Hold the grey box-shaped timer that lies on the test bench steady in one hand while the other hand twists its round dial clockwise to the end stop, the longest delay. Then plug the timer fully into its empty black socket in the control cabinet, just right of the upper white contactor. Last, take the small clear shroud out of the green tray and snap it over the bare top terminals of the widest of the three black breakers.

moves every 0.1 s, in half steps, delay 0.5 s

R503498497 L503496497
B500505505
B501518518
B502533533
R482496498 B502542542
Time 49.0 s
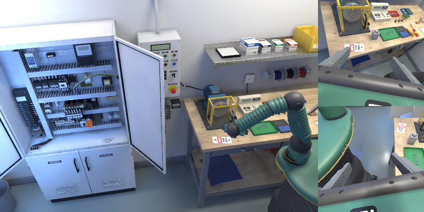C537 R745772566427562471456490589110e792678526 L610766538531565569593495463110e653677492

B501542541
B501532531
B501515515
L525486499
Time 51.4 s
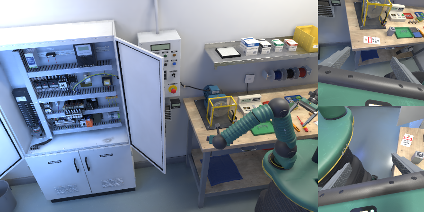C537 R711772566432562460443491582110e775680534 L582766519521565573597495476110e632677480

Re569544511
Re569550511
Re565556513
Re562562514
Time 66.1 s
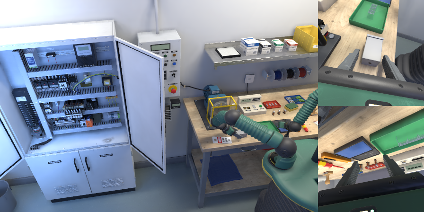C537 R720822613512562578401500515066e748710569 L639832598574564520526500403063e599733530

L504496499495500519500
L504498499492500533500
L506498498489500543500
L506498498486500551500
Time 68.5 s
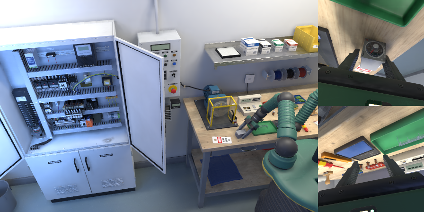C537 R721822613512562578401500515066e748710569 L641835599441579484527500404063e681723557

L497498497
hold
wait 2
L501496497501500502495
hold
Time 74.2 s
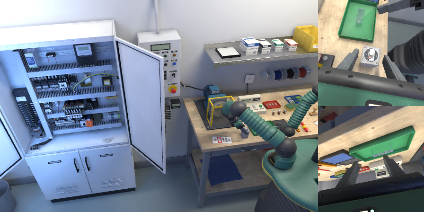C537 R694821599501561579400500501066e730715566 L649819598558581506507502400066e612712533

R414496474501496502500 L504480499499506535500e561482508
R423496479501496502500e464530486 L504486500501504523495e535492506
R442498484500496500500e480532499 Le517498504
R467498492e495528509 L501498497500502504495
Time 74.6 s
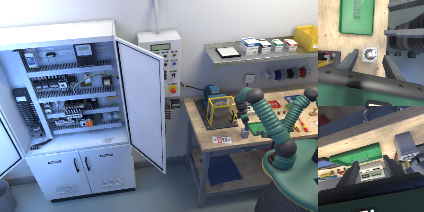C537 R672820589494561579400500492066e718719561 L649811598523597501498502400066e634695535

R486496497e501516508
R497496499 L504498499
L504496499
hold
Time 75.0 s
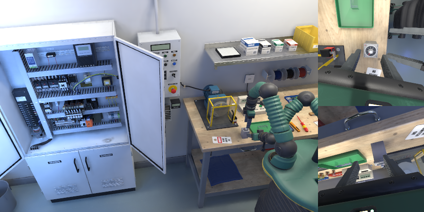C537 R655820584491561579401500489066e710725558 L650808598501600501493501400056e643692536

hold
hold
hold
L504496499
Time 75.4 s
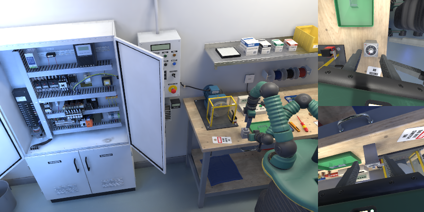C537 R651820584491561579401500489066e709727559 L650808598500600500493500400051e644692536

hold
L504496499
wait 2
R502504506500500500497 L502502499500500500477
R500512517 L502510499
R499522530498498501500 L501518497
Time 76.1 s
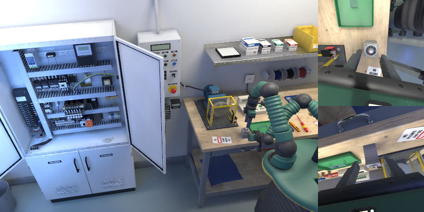C537 R651820584491561579401500488066e710727559 L650808598500600500493500400051e644692536

R497530542 L501526497
R498534548 L501528497
R497534546 L502528499500500500500
R497528540 L501524497
R497522529 L501518497
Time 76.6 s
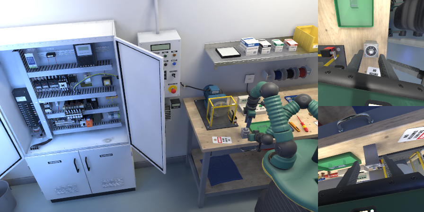C537 R651822586491561579401500488063e710729560 L650810598500600500493500400029e643693537

R500512517 L501512497
R501506508 L503506497
R501500504 L504500499
hold
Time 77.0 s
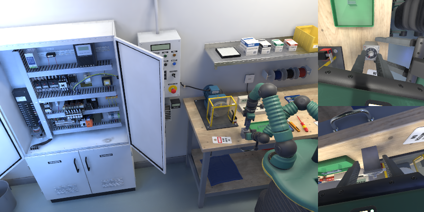C537 R650830596491562578401500488063e710734562 L650816598500600500493500400028e643696540

hold
R501496497501500502460 L501498497500500500472
R501496497500500500460
R502496499500500500460
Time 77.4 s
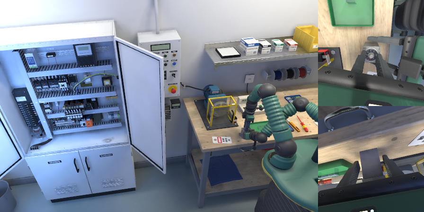C537 R649833600490562578401500488063e710736562 L650819598500600500493500400028e643697541

R502496499500500500460 L504496499
R504496499500500500490
R504496499500500500490
R504496499500500500490
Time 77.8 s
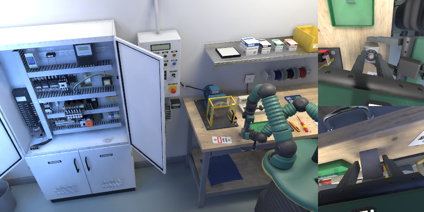C537 R649833600490562578401500488055e710736562 L650819598500600500493500400017e643697541

hold
hold
hold
hold
L501496497500522500500
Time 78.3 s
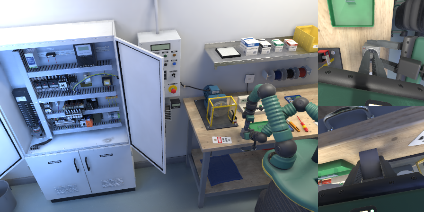C537 R650833600490562578401500488044e710736562 L650819598500600500493500400009e643697541

L501496497500548500500
L501496497500576500500e471512498
L501496497500596500500
L501496497500604500500
L501496497500604500500
L501498497500604500500e465518499
R502498499 L501498497500606500500
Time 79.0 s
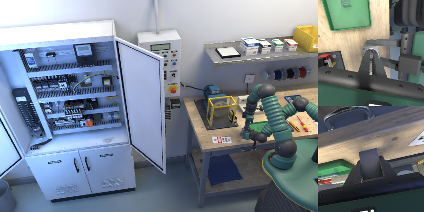C537 R650833600491562578401500488044e710736562 L650819598501600500471500404009e640698541

L501496497500606500500
L501496497500606500500
L503496497500606500500e465522499
L503496497500606500500
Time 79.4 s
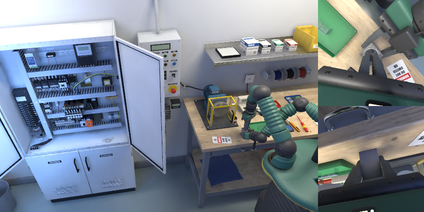C537 R650833600491562578401500488044e710736562 L650819598500600500414500449009e634701540

L501496497500604500500
L501498497500604500500
L501496497500606500500e469526497
L501496497500606500500
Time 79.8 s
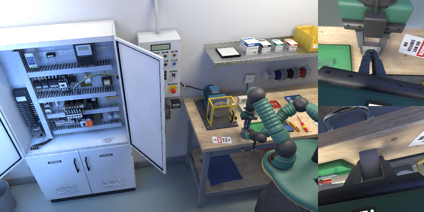C537 R649833600491562578401500488044e710736562 L650819598500600500403500523009e627704539

L501496497500604500500
L501498497500602500500e476526499
L501496497500590500500
L501496497500576500500
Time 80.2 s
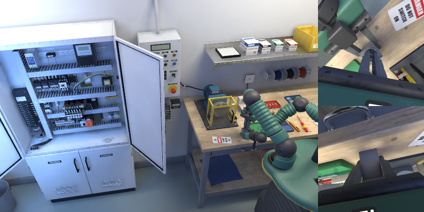C537 R649833600491562578401500488044e710736562 L650819598500600500453500589009e621708539

L501496497500558500500
L501498497500544500500e487516501
L501496497501524502500
hold
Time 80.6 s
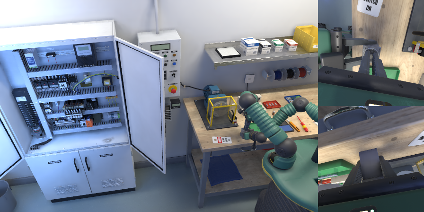C537 R649833600491562578401500488044e710736562 L650819598500600500516500599009e617713538

L503496497500502500500
hold
hold
R502496499501498502510 L501496497500500500511
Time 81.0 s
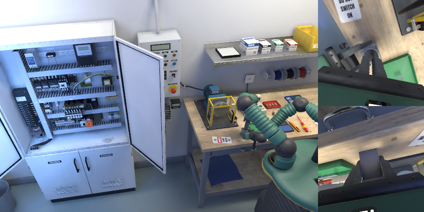C537 R649833600491562578401500488044e710736562 L650819598500600500552500585009e615715538

hold
hold
R501496497500500500500
R503494492500500500506 L504494499500496500515
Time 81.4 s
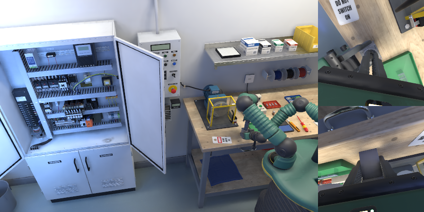C537 R649833600491562578401500488044e710736562 L650819598500600500553500585009e615715538

R505486485 L504488499500490500500
R506476472e502490499 L502480499500474500516
R506464457 L501472497500456500500
R515458447499502496500 L501468497499438498500
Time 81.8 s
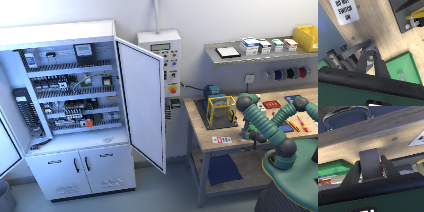C537 R649833600490561578401500487054e711736562 L650819598500600500553500585020e614715538

R529456443496504491500 L500470496498422494500e504482490
R553464444492508480500 L499476498496412491500
R579474449487510467500 L499480498496406489500
R600484454480514456500e516476502 L499486498493404488500
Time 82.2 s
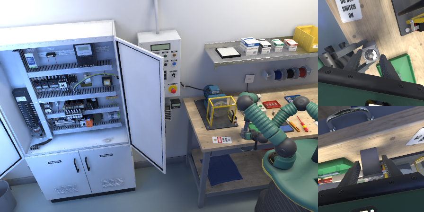C537 R650827593490562578401500487060e711733562 L649815598501600500531500595050e616712537

R615488459476516451500e522486511 L499492498490404487500
R616488462470518452500e525490514 L497498499488406485500
R612490468465520456500e531492518 L497500497488406485500
R601494477459522462500e541500527 L497502497485404484522
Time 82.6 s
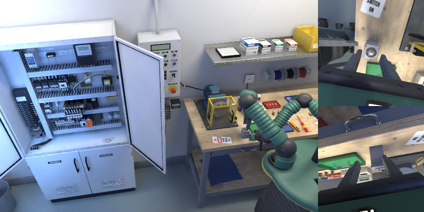C537 R663821582505567574402516491060e712725560 L649811598508600500468503595050e617707534

R586496490453522469500e550508534 L497502497483406483500
R569502511450520481500e560514538 L495502498478408483500
R546510535448520495500e568524542 L496504500476408482500
R524514559452518508532e570534541 L497504499473408481500
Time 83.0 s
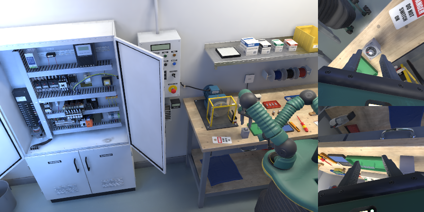C537 R685820576535575556411545496060e718722563 L648811598518598500416515552050e617705532

R504516580457514521500e568538536 L497504497472410479500
R490510599466510533500e565534528 L495502498470412478500
R480500611478504543500e565530524 L494502496465414477500
R477486615491500547500e565524517 L494502496461416477500
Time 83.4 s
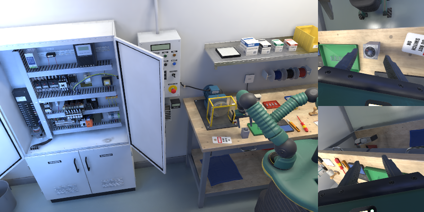C537 R697820578549583526416553491060e730724570 L647812598529596501404529493072e616705531

R478476612499496548500 L494502496458418476500
R479474594504496542500 L496502495456420475500
R486478568506496532500 L495502498458426476500
R491486538506498519500 L495500498466440479500
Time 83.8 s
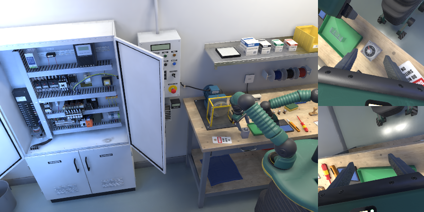C537 R695823598531595499406531486092e744731577 L645813598543590503435533431072e613707531

R495490515 L497500497475456486500
L499498496486474493500
R501496497 L501498497494490496500
hold
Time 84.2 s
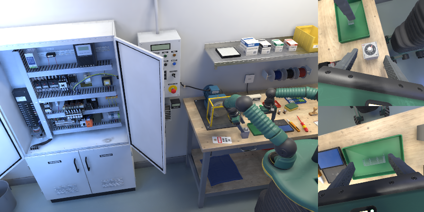C537 R691819618503600498401503483092e754733578 L644815597556583504490512401072e611711531

R504498499
hold
L504496499
Re490484496
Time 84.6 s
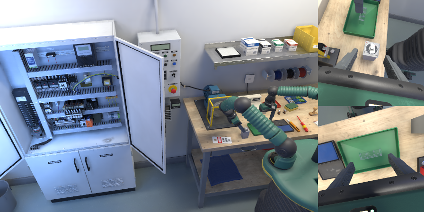C537 R690818620499600500401499483092e755733578 L643815597561579507512499401072e610712531

Re478462489
R501496497e468452485
Re465452482
Re461456479
Re460462479
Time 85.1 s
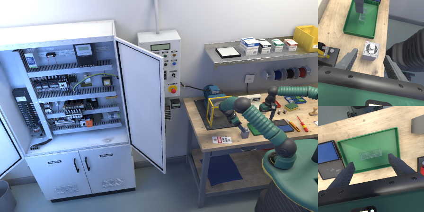C537 R690818620499600500401499483092e755732578 L643815597561579507512499401072e610712531

Re459468478
Re457472478
Re456476476
Re460482479
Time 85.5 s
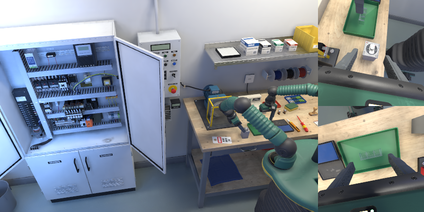C537 R690818620499600500401499483092e748721574 L643815597561579507512499401072e610712531

hold
hold
hold
R506504498500500500495 L508502499501500502495
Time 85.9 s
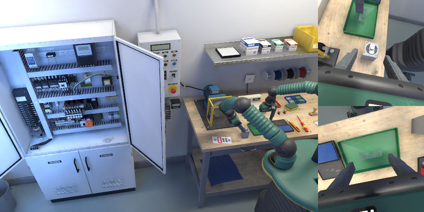C537 R690818620499600500401499483092e739714569 L643815597561579507512499401072e610712531

R503514497 L513510499e494512502
R503528497 L522520500500498500495e494518507
R503538497 L529530503502498499495
R504542499 L533534502502498499500
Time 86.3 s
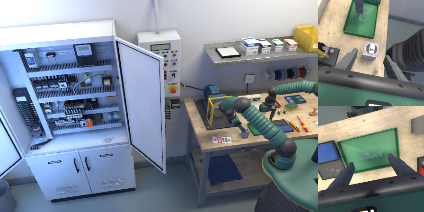C537 R690818620499600500401499483092e737713568 L643815597561579507512499401072e610712531

R504540499 L531532503
R504528499502502499500 L526526500
R503518497 L522520500
R500510496500500500500 L514512499
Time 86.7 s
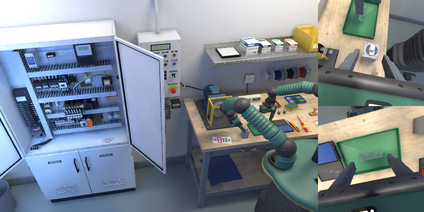C537 R690822620500600500401499483087e736716569 L646819598561579508513500401062e609715532

R501506497 L508506499
hold
hold
R504496499500500500495 L504496499500500500495
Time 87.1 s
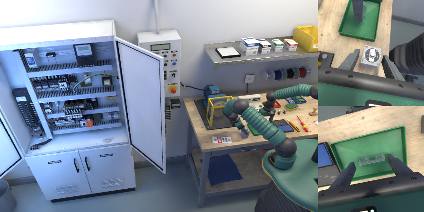C537 R690830620500600500401500484087e735720570 L652826599561579508513500401062e609718535

hold
R501498497500500500495 L502496499500500500495
R501498497
R501496497500500500495 L501496497501500502495
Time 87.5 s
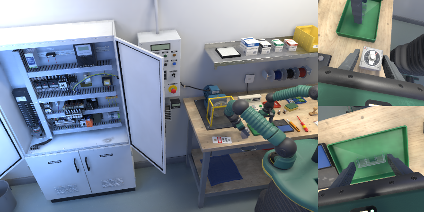C537 R690832620500600500401500484087e734721571 L653827599561579508513500401062e609719536

R504496499
R504496499501500502495 L503496497500500500495
hold
hold
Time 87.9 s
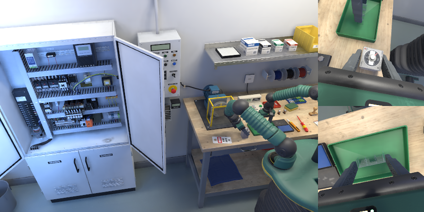C537 R690832620500600500401500484077e734721571 L653827599561579508513500401051e609719536

L502496499
hold
hold
hold
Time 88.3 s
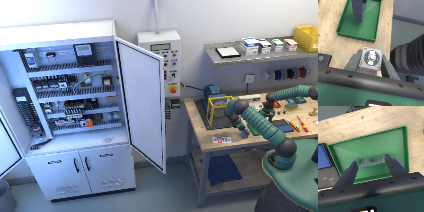C537 R690832620500600500401500484074e735721571 L653827599561579508513500401048e610719536

hold
R501490497 L503488497
R501480497 L503476497
R506466498503498501500 L502458499500498500500
R512456497503498503500 L503444497500496500500
R523452497509494507500 L507432495500490500500
R535458497516490513500 L510428494502480499500
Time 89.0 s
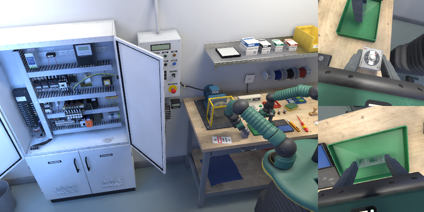C537 R690832620500600500401500484074e735720570 L653827599561579508513500401047e610719536

R554466496523486521500 L515424494503466497500
R569472494530484522500 L516424492502456495500
R580474490538486519500 L516424492502452495500
R585476486541492516500 L516424492502450495500
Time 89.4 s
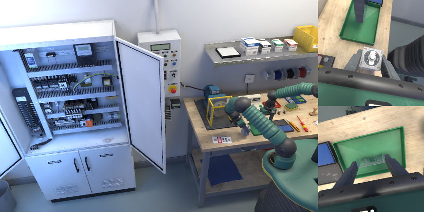C537 R693823620496600505402497480074e738713568 L653815599560579512519500402047e612711532

R588476484543498511500 L513424490502450495500e535438430
R590476484543502506500 L513426490502450495500e544442431
R585472488542504503500 L512432491503452497500e552446436
R579470494538508498500e450490470 L510438492501456497500e557454443
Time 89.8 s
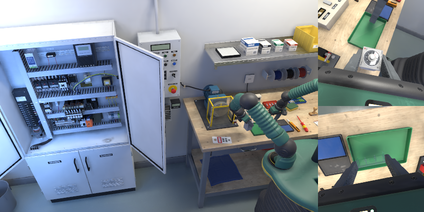C537 R705818619482595524405490470074e752697560 L656802598556577529545501411047e615696519

R565476500530508495500 L508452493501468497500e548468459
R546486501519506494500 L509470494501480497500e535480475
R522494500509502496500 L506484498501490497500
R506498500
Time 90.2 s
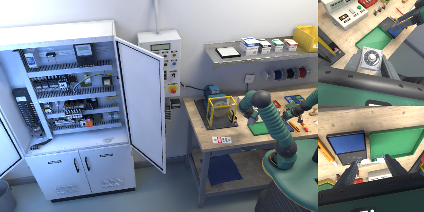C537 R723814616476583551406493467074e744687547 L658787596544575549574501433047e625683504

hold
hold
hold
R501496497501500502500
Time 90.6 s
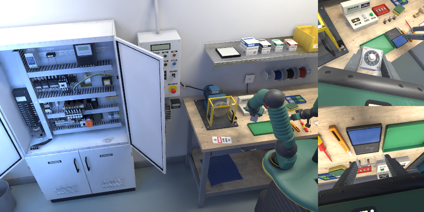C537 R733811616480575564405501470074e740687545 L659780595536574557585500447047e633677498

hold
B499502500
B498506500
B496512500
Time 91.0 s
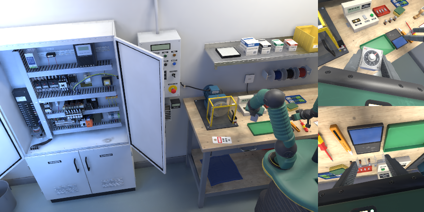C537 R733811616481575564405501470074e740687545 L659780595536574557585500447047e633677498

B494516500
B492521499
B491525499
B490529499
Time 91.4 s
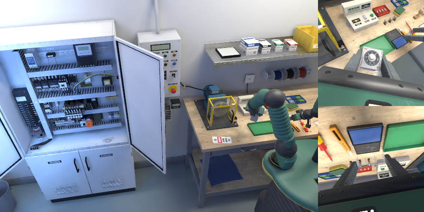C537 R732811616480574564405500470074e740687545 L659780595536574557585500447047e632677497

B488533499
B486537499
B485541499
B484545499
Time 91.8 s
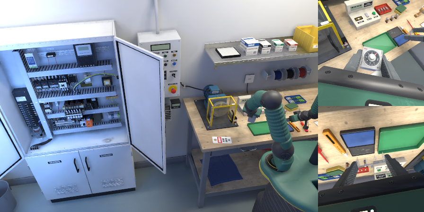C537 R724811611480574564405500470074e731687540 L651780590536574557584500446047e624677493

B483548499
B482551499
B480554499
B479557499
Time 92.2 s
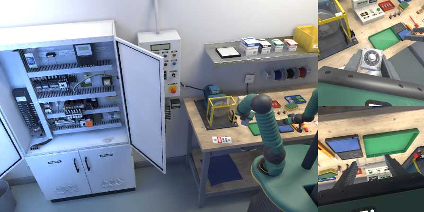C537 R710811603480574564405500470074e717687531 L636780582536574556584500446047e609677484

B478560499
B478562498
B477564498
B476566499
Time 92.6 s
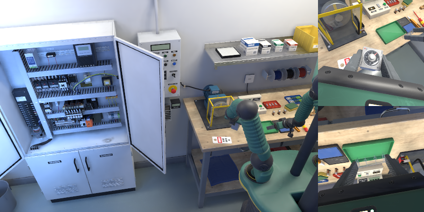C537 R689811591480574564404500471074e696687520 L616780571536574556584500446047e588677473

B476567499
B476568498
B475569498
B475570499
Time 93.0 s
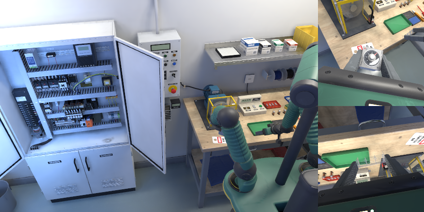C537 R664811577481574564404500471074e671687506 L591780557536574556584500446047e563677460

B475570499
B475569498
B475569498
B475568498
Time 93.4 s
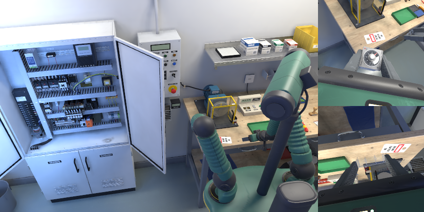C537 R637811562481574564404500472074e643687490 L563780542537574556584500445047e535677445

B476567499
B476565499
B477564498
B478562498
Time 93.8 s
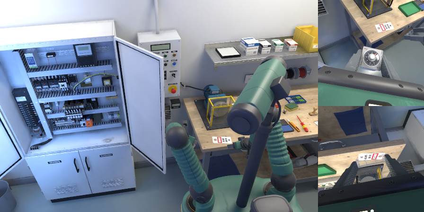C537 R608811546482574564404500472074e615687475 L535780527537574556583500445047e507677430

R504498499 B478560499
B479558499
B480555499
B482551499
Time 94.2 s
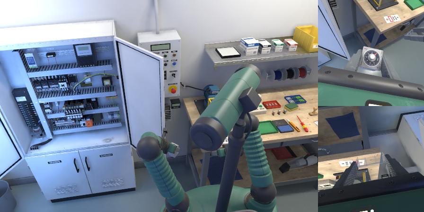C537 R582811531482574564404500472074e588687460 L508780512537574556583500444047e479677416

B483548499
B484545499
B485541499
B486537499
